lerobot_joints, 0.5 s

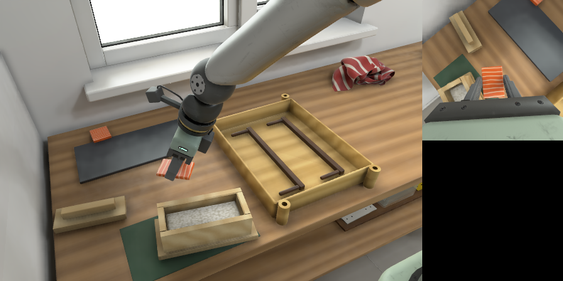R joints 64 22 7 113 15 24 -36, 351 -445 924, 32 -23 -92, -58 -82 1, 48. Torso joints 470. Base. Camera 469 43 1384, -30 -72 -63, -91 41 -3
{"j1.pos": 64.4, "j2.pos": 22.5, "j3.pos": 6.9, "j4.pos": 112.8, "j5.pos": 14.9, "j6.pos": 23.9, "j7.pos": -35.9, "grip.pos": 43, "t1.pos": 469.7, "forward.pos": 0.0, "left.pos": 0.0, "turn_left.pos": 0.0}

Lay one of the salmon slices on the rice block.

{"j1.pos": 82.2, "j2.pos": 12.7, "j3.pos": 23.5, "j4.pos": 128.6, "j5.pos": 26.8, "j6.pos": 26.0, "j7.pos": -69.6, "grip.pos": 42, "t1.pos": 469.7, "forward.pos": 0.0, "left.pos": 0.0, "turn_left.pos": 0.0}
